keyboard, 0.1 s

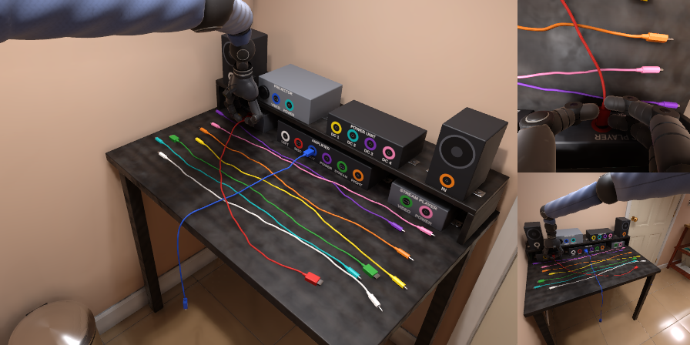R -42 740 1290, 1 99 12, -70 -8 71, 10, tips 0 -18 159, 15 10 159, -15 17 160. Base. Camera 775, 1 60 80, 100 -1 0

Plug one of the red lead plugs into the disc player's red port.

> z17 thumb 0 -3 1 index 0 3 0 middle 0 2 0
